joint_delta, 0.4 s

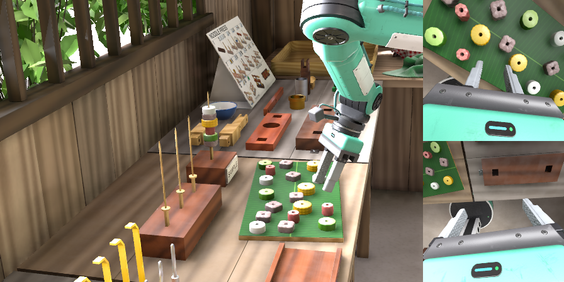R joints 104 72 -85 117 -78 104 -134, 472 -381 309, 0 0 -100, 0 -100 0, 110. L joints 103 8 -126 116 67 -68 -42, 482 22 59, 37 13 -92, 38 -92 2, 42. Torso joints 594. Camera 476 1330 608, 18 -93 -32, -98 -17 -6

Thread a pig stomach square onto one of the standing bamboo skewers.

L478495528439589459571500
